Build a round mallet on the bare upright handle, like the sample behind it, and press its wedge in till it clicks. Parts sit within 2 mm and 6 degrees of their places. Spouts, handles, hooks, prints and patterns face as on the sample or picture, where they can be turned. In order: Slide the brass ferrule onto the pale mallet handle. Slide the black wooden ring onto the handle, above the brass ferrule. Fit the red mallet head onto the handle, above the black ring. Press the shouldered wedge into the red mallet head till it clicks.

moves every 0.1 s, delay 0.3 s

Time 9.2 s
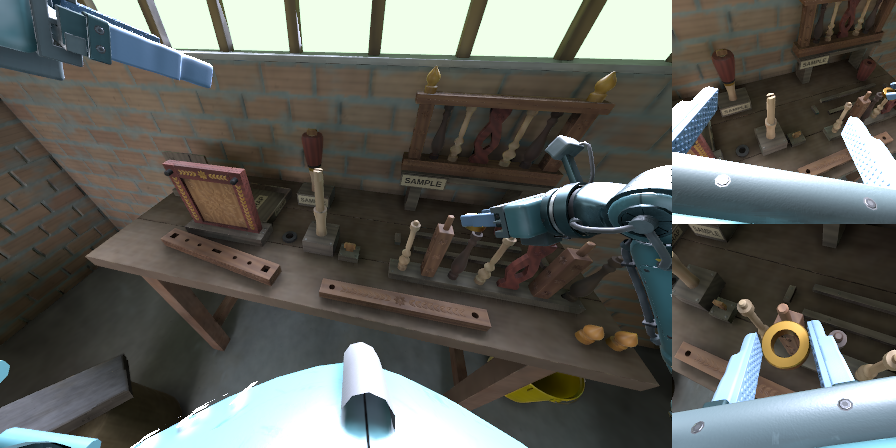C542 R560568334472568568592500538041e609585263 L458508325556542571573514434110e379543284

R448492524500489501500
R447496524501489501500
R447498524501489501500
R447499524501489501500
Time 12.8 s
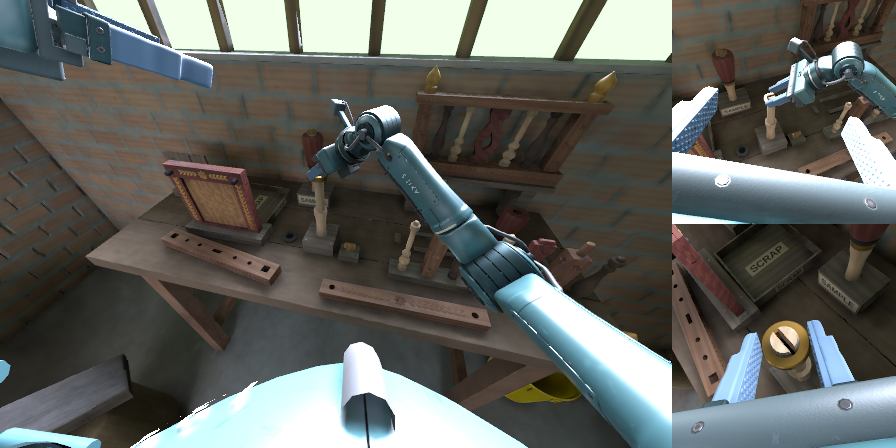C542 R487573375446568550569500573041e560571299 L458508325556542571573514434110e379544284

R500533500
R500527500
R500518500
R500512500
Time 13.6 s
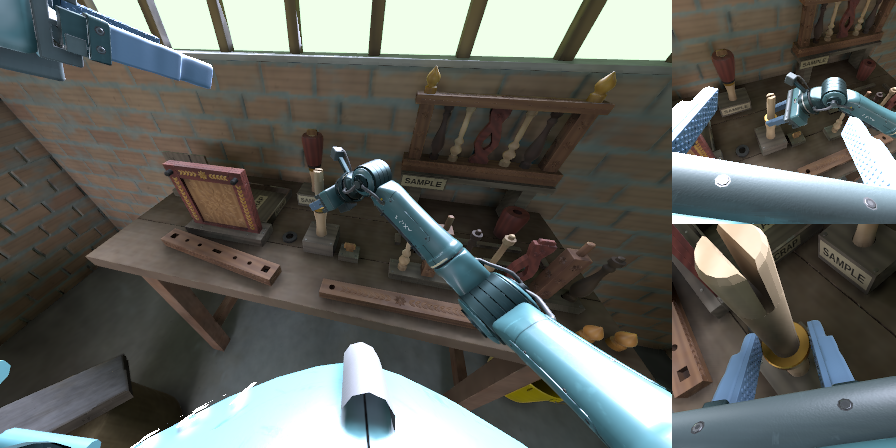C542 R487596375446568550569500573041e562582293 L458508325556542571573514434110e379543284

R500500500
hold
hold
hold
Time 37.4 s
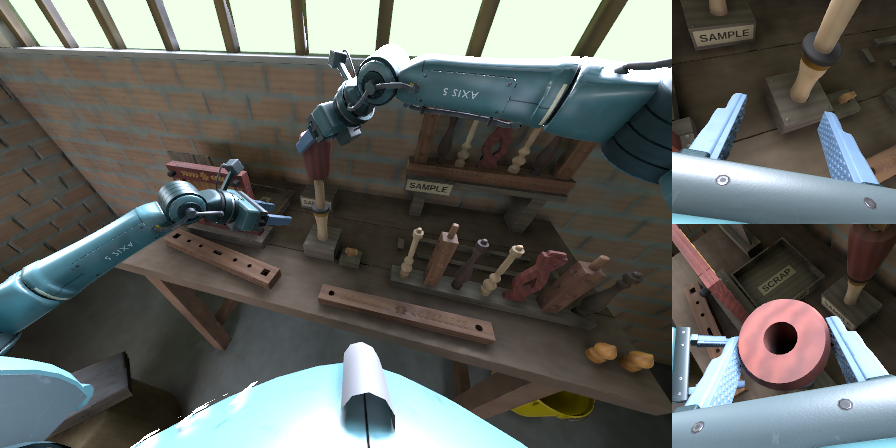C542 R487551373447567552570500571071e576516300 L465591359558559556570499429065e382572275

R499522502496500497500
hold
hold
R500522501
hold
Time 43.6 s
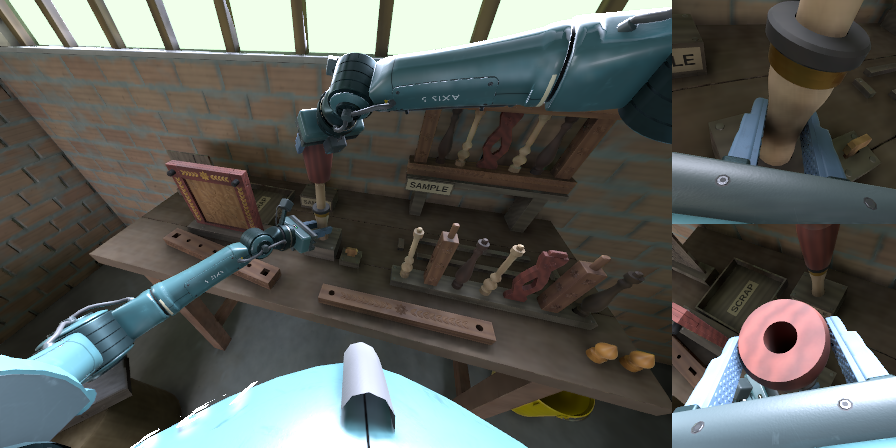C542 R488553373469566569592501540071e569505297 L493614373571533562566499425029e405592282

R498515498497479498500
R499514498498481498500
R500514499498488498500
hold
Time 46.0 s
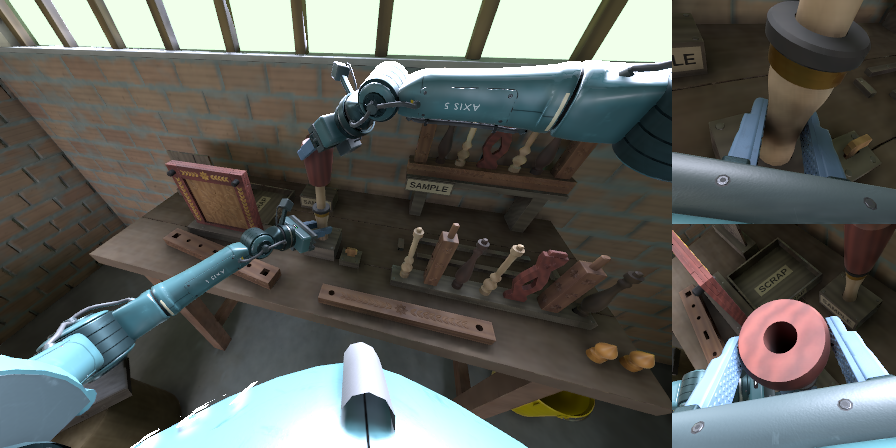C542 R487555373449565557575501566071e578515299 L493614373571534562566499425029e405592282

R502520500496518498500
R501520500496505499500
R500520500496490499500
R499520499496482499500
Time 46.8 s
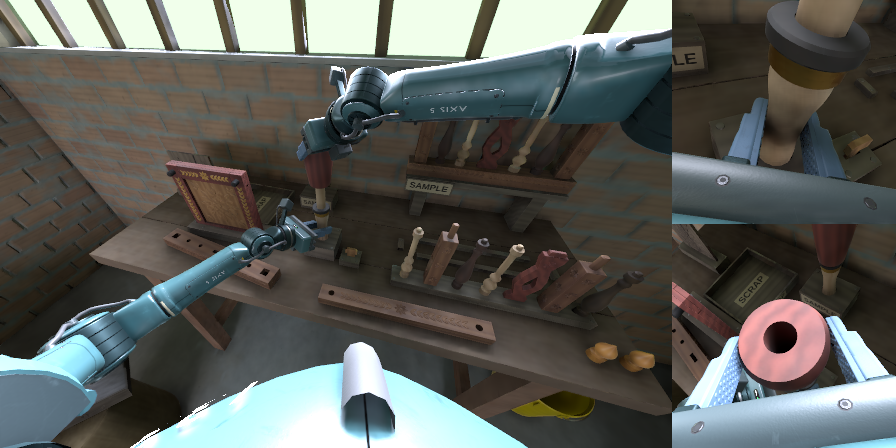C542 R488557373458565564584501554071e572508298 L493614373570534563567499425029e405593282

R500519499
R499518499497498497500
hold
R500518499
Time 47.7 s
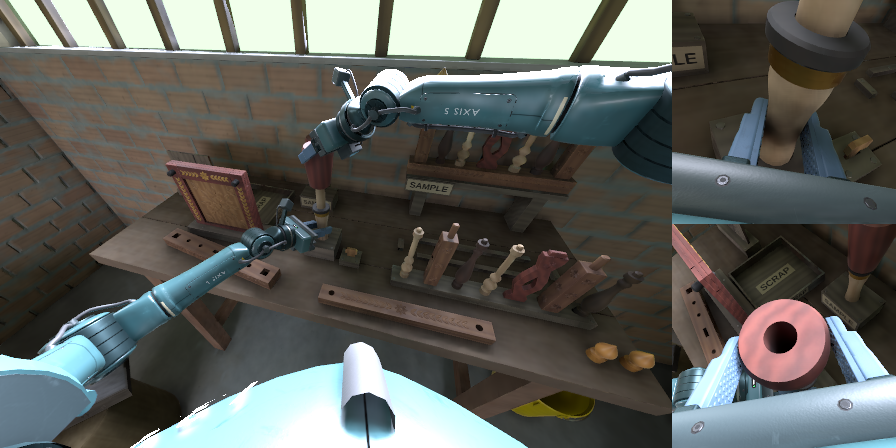C542 R487557373445565553569501572071e579517300 L493614373570534563567499426029e405593282

R499520498497479497500
R499519498498481497500
R500519499498495497500
R500520500497510497500
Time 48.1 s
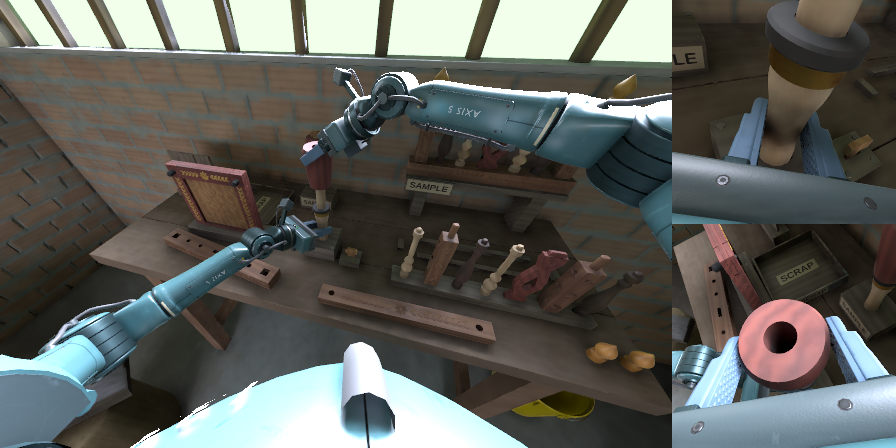C542 R487558372434565538551501586071e579525302 L493614373570534563567499426029e405593282

R501520501497518497500
R502520501497520497500
R502520501497520497500
R501520501497521497500
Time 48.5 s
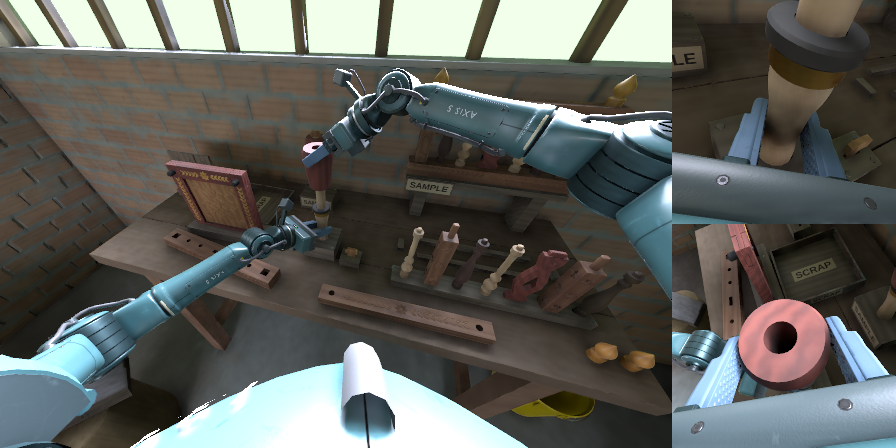C542 R487559372432565535547501588071e580526302 L493614373571534562566499425029e405592282

R501520501496521498500e482472497
R502520501496521498500e479475497
R502520501496521498500
R502520501496521498500
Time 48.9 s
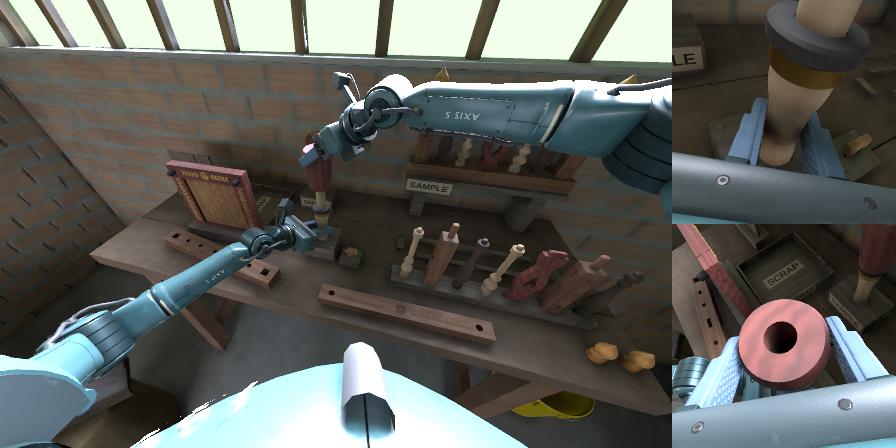C542 R487559373445565553570500571071e577514299 L493614373571534562566499425029e405592282

R502520501496521498500
R502520500496518498500
R501520500496505499500
R500520499496490499500
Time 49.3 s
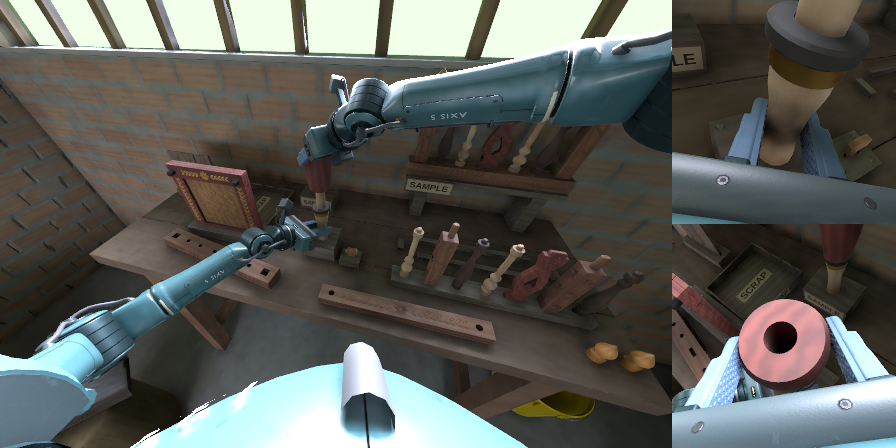C542 R488560373463565566588501548071e569506298 L493614373571534562566499425029e405592282

R500521499496482499500
R499521498497480498500
R498520498497480498500
R499520498497481498500
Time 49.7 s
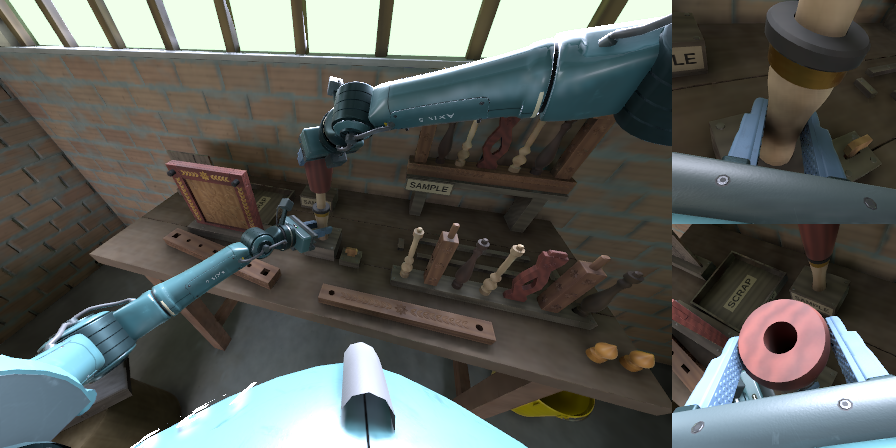C542 R488560373466565568589501545071e569506298 L493614373570534562567499425029e405593282

R499519499497487498500
hold
hold
R500518499
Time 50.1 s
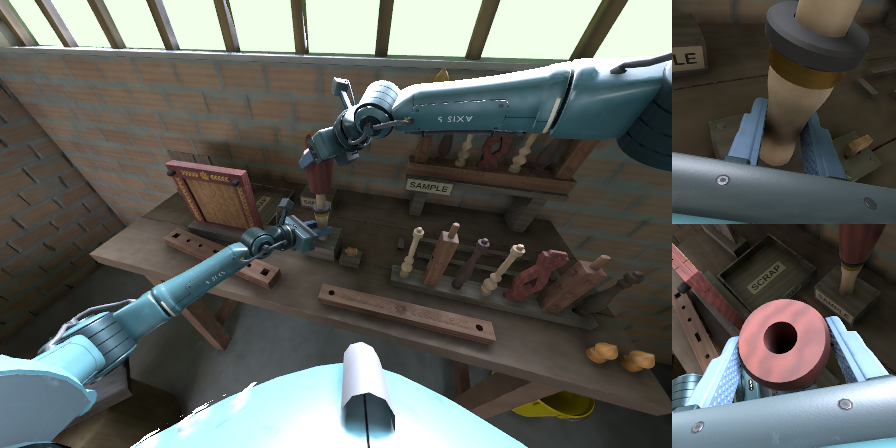C542 R488561373448565556574501568071e577513299 L493614373570534563567499426029e405593282

R500518499497498497500
R500519498497491497500
R499519498497484497500
R499519498497480498500
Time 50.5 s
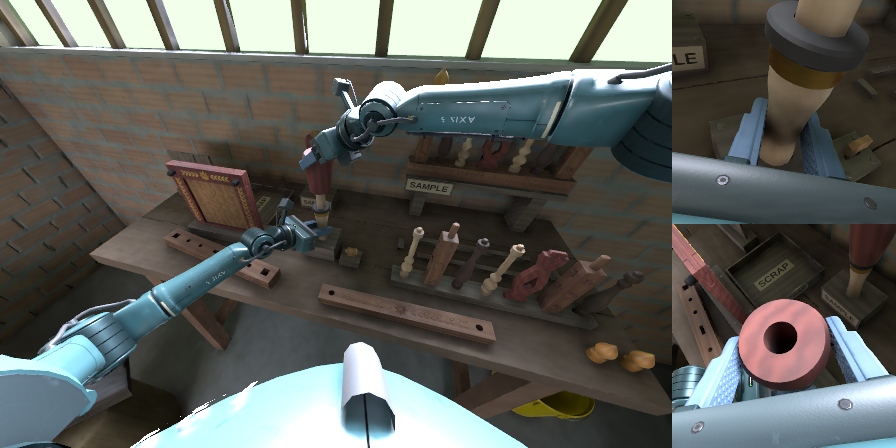C542 R487561373446565553571501571071e577515300 L493614373570534563567499426029e405593282

R499520497497479498500
R499520497498479497500
R499520498498481497500
R499520499498495497500
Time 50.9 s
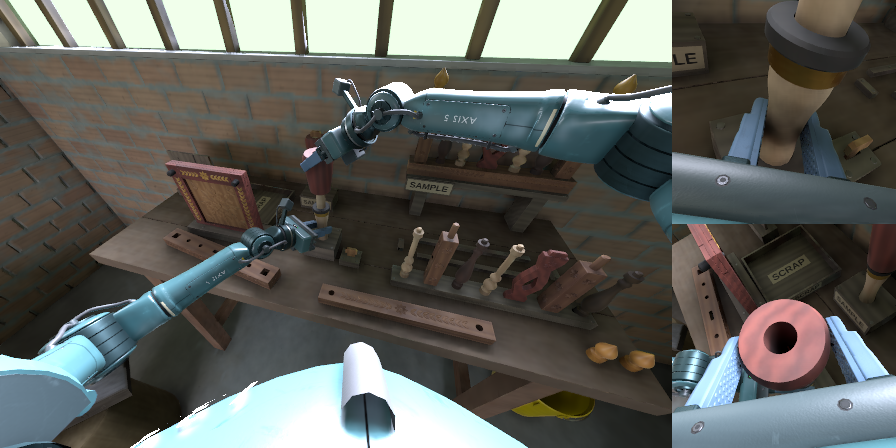C542 R487562372435565540554501584071e580526302 L493614373570534563567499426029e405593282

R500520500498510497500
R501520500497518497500
R501520501497520497500
R501520501497520497500
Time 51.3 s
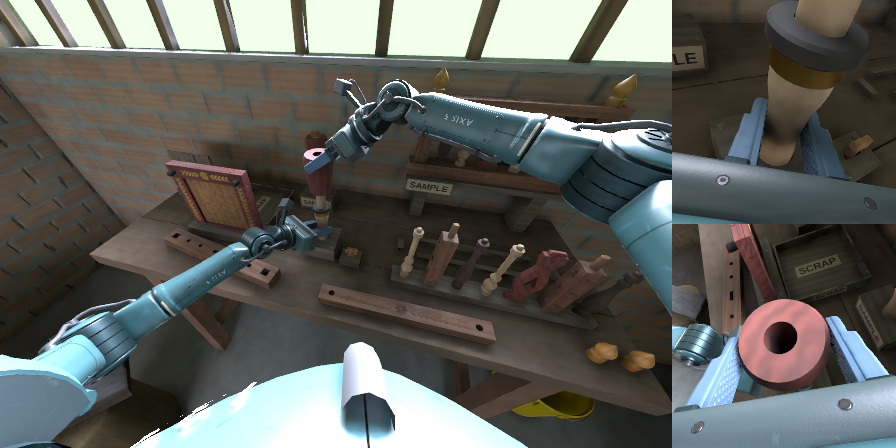C542 R487562372429565529539501592071e578531303 L493614373570534562567499425029e405593282

R501520501497521497500e485469496
R502520501497521498500e480469496
R502520501496521498500
R502519501496521498500
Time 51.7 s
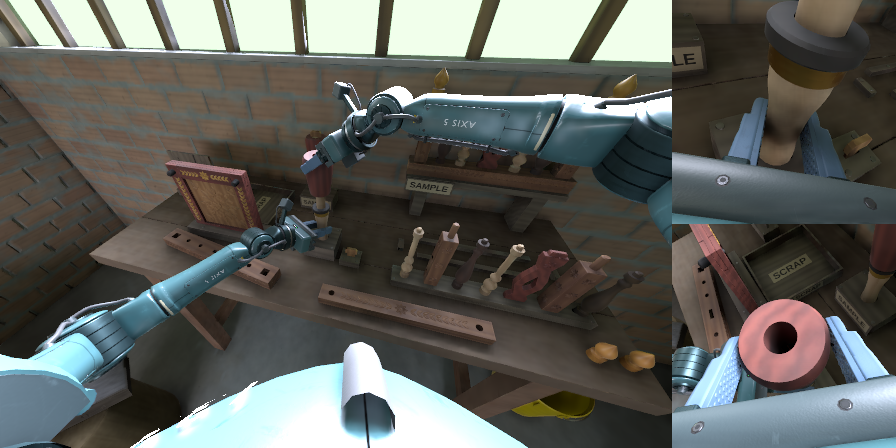C542 R487563372440565546562501579071e579521301 L493614373571534562566499425029e405592282

R502519501496521498500
R503519501496521498500
R502519500496519499500
R501519500497505499500
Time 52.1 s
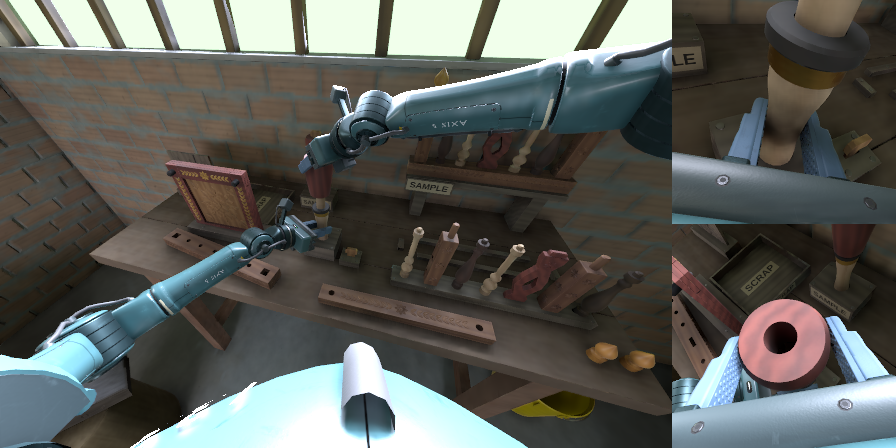C542 R488564373456565562582501558071e572508298 L493614373571534562566499425029e405592282

R500519499497490499500
R499519499497482499500
R499519498497480498500
R498519498497479498500
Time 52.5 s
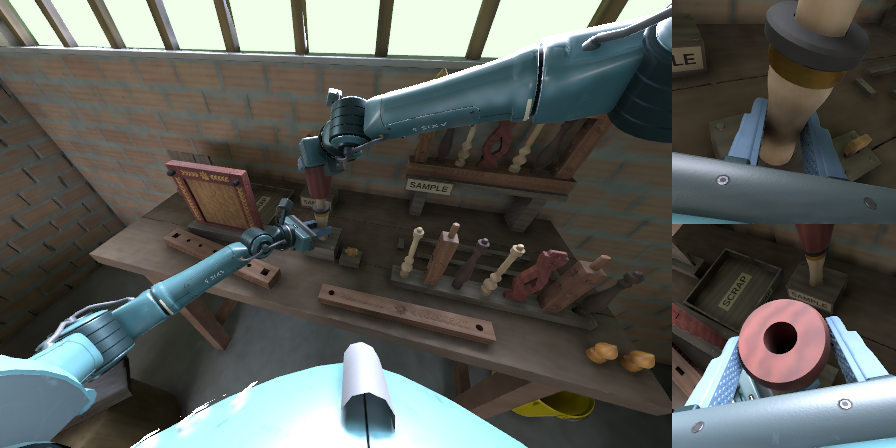C542 R488565373468565569591501542071e568506298 L493614373570534562567499425029e405593282

R499519498497479498500
R499519498498479498500
R499519498498479498500
R499519498498479498500
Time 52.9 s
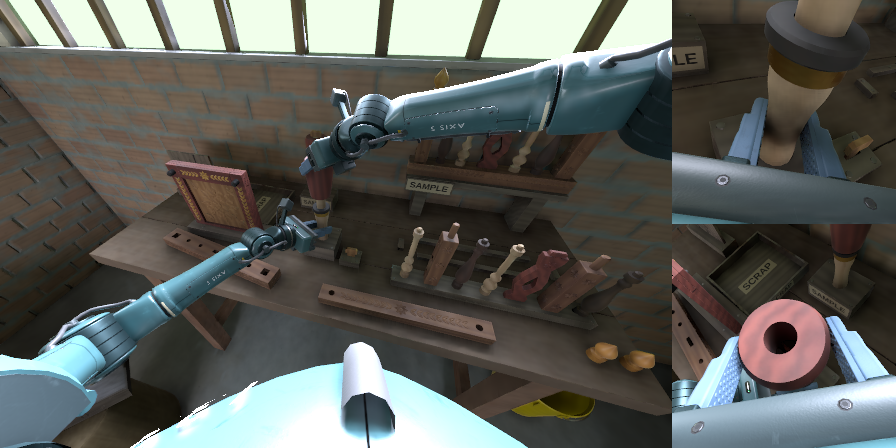C542 R488566373450565557576501565071e575513299 L493614373570534563567499426029e405593282

R499519498498479497500
R499518497498479497500
R499518497499481497500
R499518498499495497500
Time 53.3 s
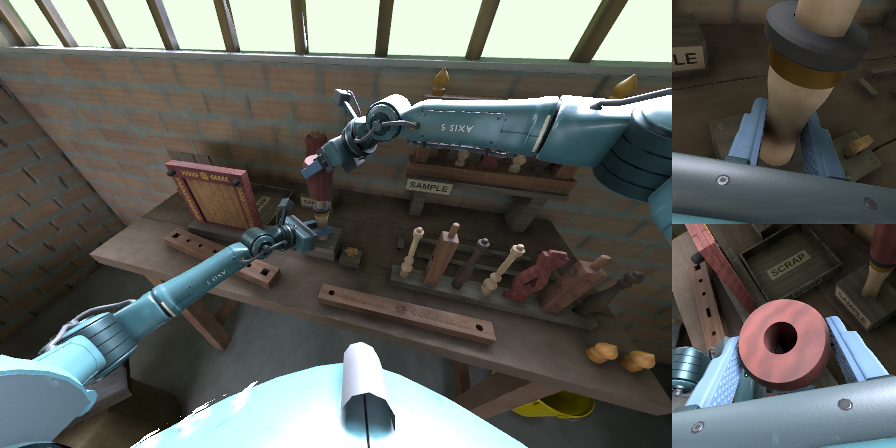C542 R487566372437565542557502582071e579523301 L493614373570534563567499426029e405593282

R500518500498510497500
R501519501497518498500
R502519501497520498500
R501519501497520497500
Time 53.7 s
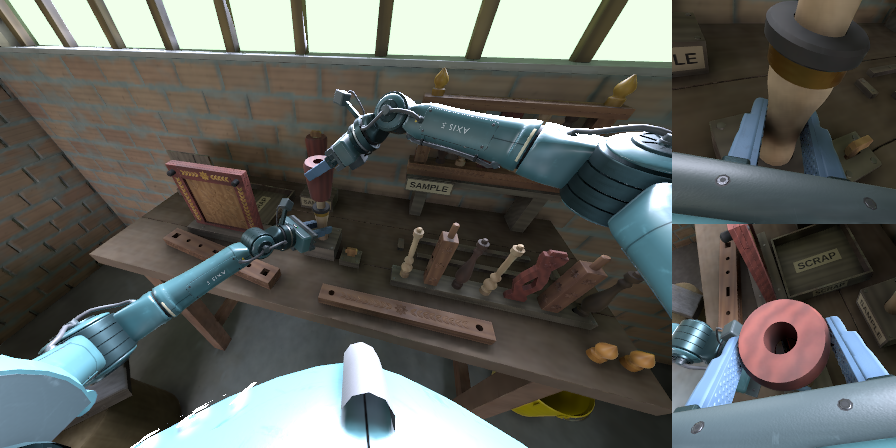C542 R487567372431565531541501591071e579529302 L493614373571534562566499425029e405592282

R501519501497520497500
R502519501497521498500e475465496
R502519501497521498500e472469496
R502519501497521498500
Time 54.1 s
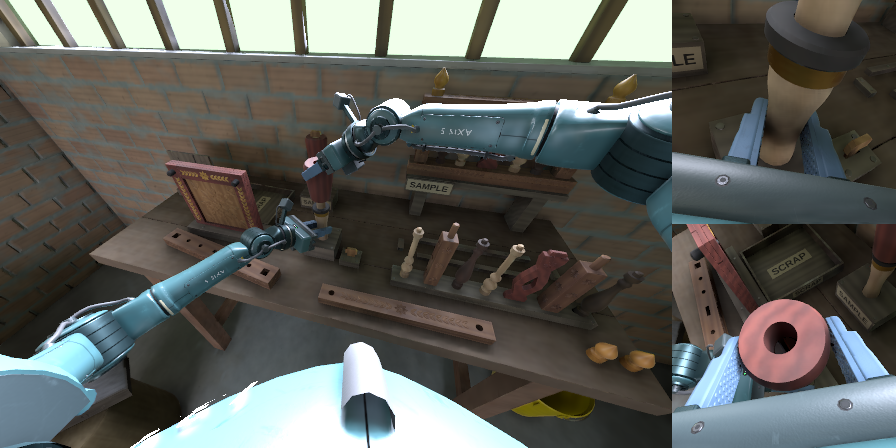C542 R487568372442565548564501576071e577517300 L493614373571534562566499425029e405592282

R503518501497521498500
R503518501497521498500
R502518501497519499500
R501518500497505499500
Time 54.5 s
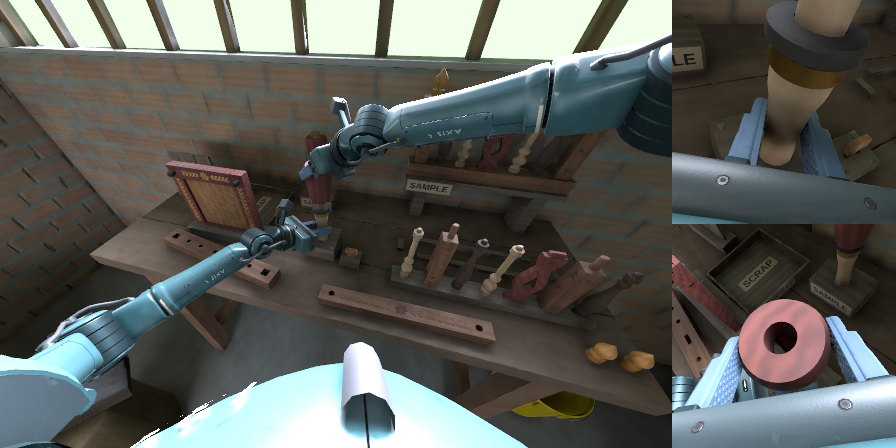C542 R488569373458565563584501555071e568506298 L493614373571534562566499425029e405592282

R500518499497490499500
R499518499497482499500
R499519498497480498500
R498519498497480498500
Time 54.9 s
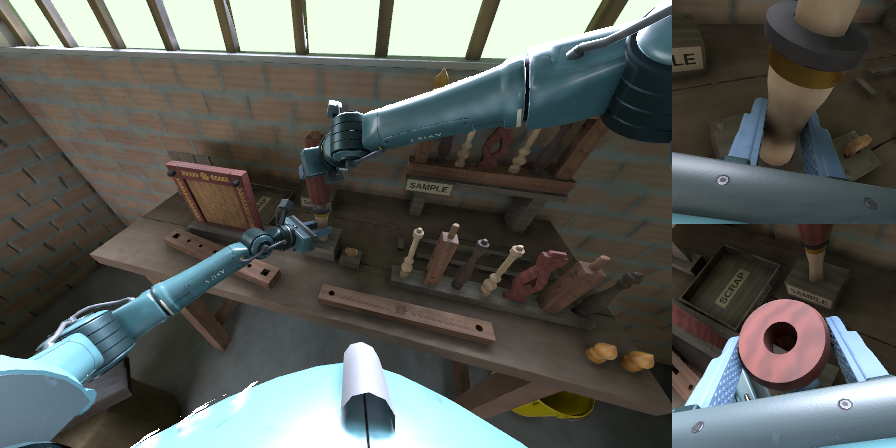C542 R488569373468565569591501542071e566506298 L493614373570534562567499425029e405593282

R499518498497481498500
R500518498498487498500
R500517498498494498500
hold
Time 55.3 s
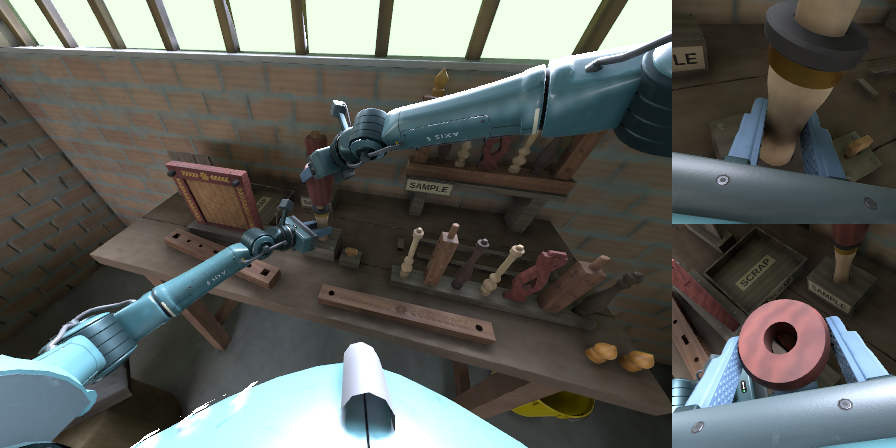C542 R488570373452565559578501562071e571509299 L493614373570534563567499426029e405593282

hold
R500517499498491498500
R499518498498483498500
R500519498498479498500
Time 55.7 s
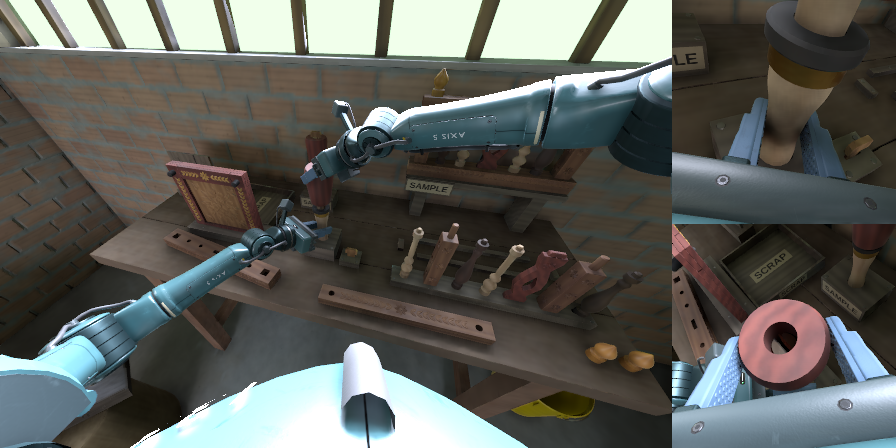C542 R487570373446565553571501571071e575513300 L493614373570534563567499426029e405593282

R499519497498479498500
R499519497498479498500
R499519497498481497500
R499519498499495497500
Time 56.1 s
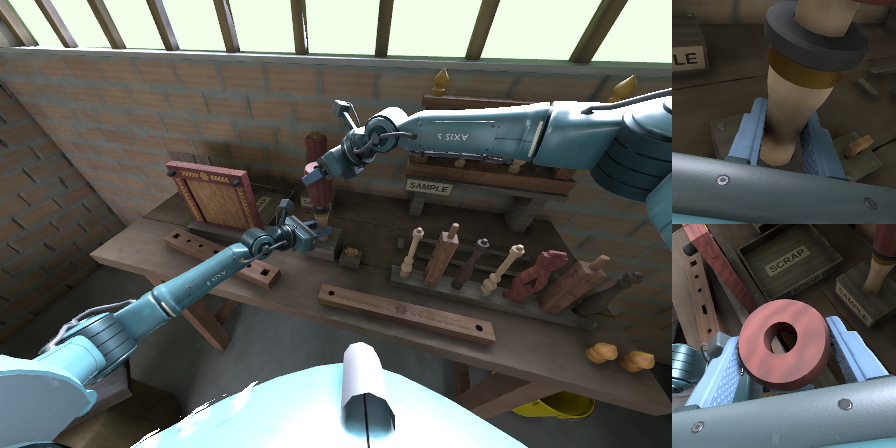C542 R487571372437565542557501582071e579524302 L493614373570534563567499426029e405593282

R500519499498510497500
R501520501498518497500
R501520501497520497500
R501520501497520497500
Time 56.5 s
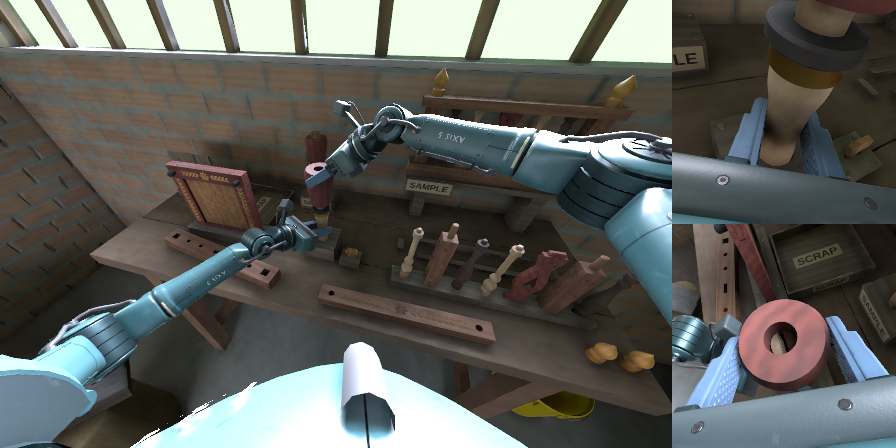C542 R487572372430565529539501592071e579533303 L493614373570534563567499425029e405593282

R501520501497520498500
R502520501497521498500e468462495
R502521500496521498500e469472496
R502520500496521498500e477491501
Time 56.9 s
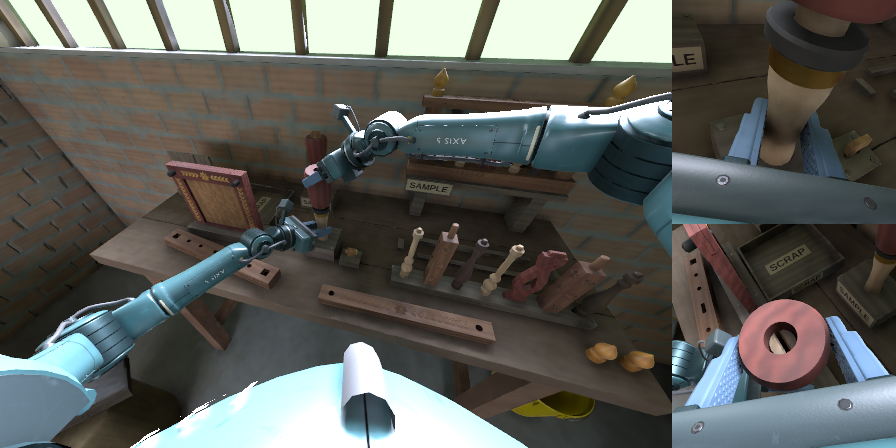C542 R487572373442565549565501576071e576516301 L493614373571533562566499425029e405592282

R503520501497521498500
R503519500497521499500
R502519500496518499500
R501519500496505499500
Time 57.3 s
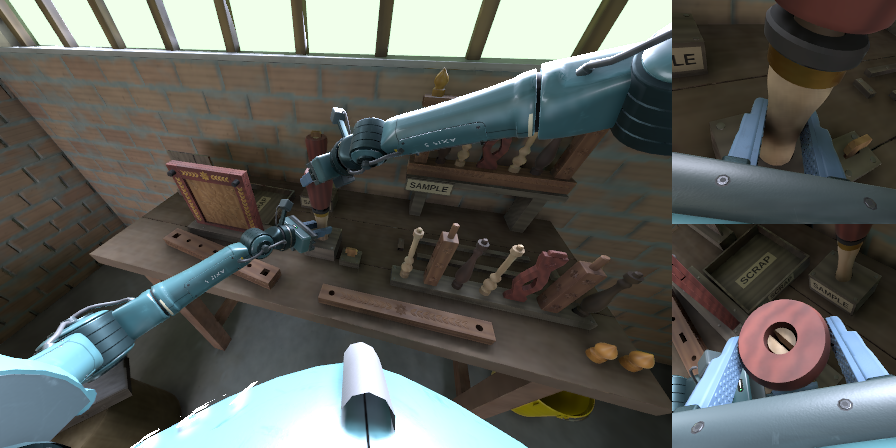C542 R488573373456565562582501558071e568508299 L493614373571533562566499425029e405592282

R500519499497490499500
R499520498497482498500
R499520498497480498500
R498520498497479498500
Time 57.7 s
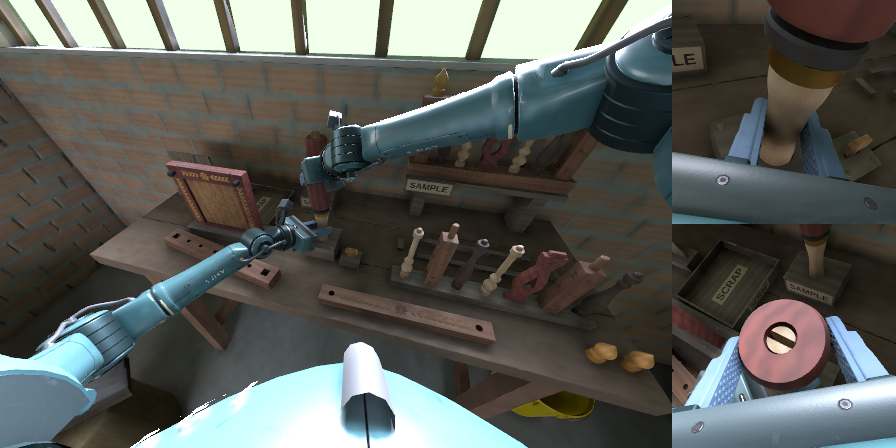C542 R488574373468565569591501542071e566508300 L493614373570534562567499425029e405593282

R499518498497481498500
R499518498498487498500
hold
hold
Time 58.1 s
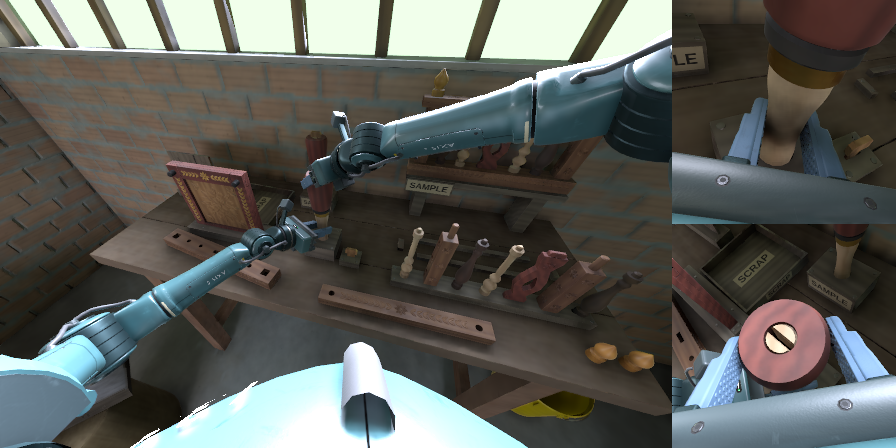C542 R488575373450565557576501565071e571512300 L493614373570534563567499426029e405593282

hold
R501513498498498499500
R501508497 L500500500501502501521
R500504497499498499500
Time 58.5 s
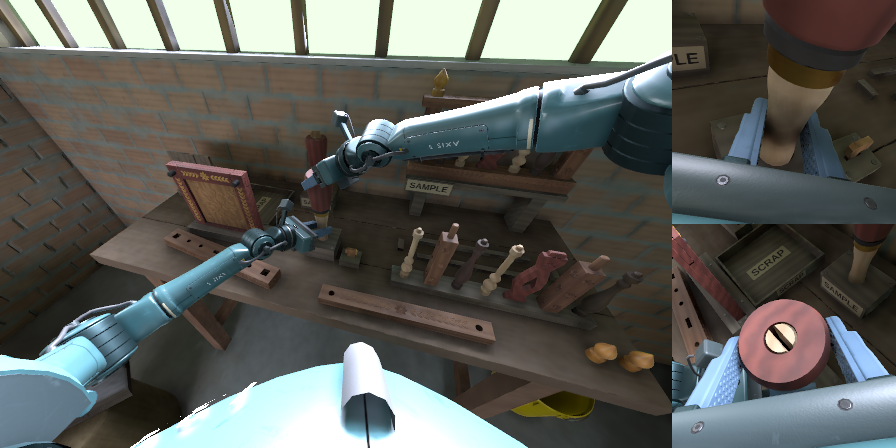C542 R487575373446565554571501570071e573513300 L493614373570534563568499426029e406593281

R500502498499499499518
R500501499
hold
R500501499500500500500
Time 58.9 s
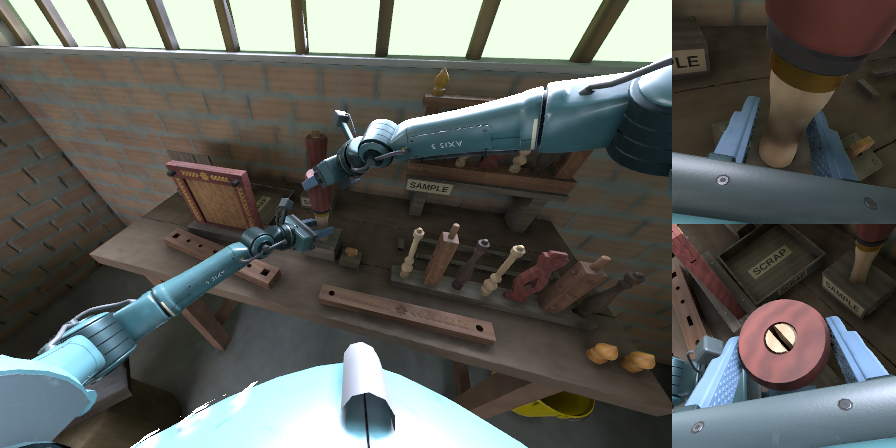C542 R488575372445565553570501571071e574513300 L493614373570534563567500425047e405593281

hold
hold
hold
R508498492 L493498494
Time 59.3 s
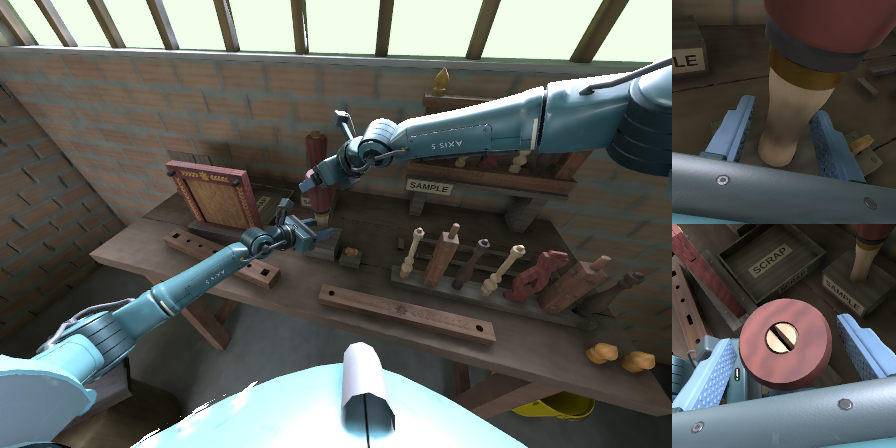C542 R488575372446565553570501571089e574513300 L493614373570534562566500425050e405592282

R517496484 L485495487
R525494476500502500500e521477483 L474491480
R528496473500504500500 L466487476
R523502479500508500500e522493488 L460483478e459473479
